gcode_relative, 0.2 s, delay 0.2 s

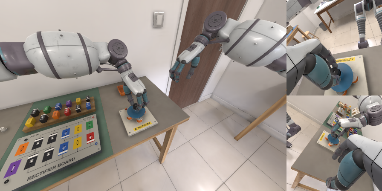R 619 -392 181, 0 0 -100, -2 100 0, 60, tips 21 18 153, 30 98 155, 5 99 154. L 593 -114 94, 0 0 -100, 85 53 0, 20, tips 22 -38 153, 30 -79 154, 6 -76 153. Base. Head -20 39. Camera 256 -30 430, 73 -27 -63, -35 -94 0

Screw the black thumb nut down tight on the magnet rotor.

T1 G91 G1 X0.0 Y0.0 Z0.0 A0.0 B0.0 C0.0 S60.1
T2 G91 G1 X-1.2 Y0.1 Z0.4 A0.3 B-0.1 C-12.7 S2.0
T2 M100 (thumb) 1.4 -7.5 -5.7
T2 M100 (index) 0.1 5.5 -3.9
T2 M100 (middle) 0.3 3.2 -1.6
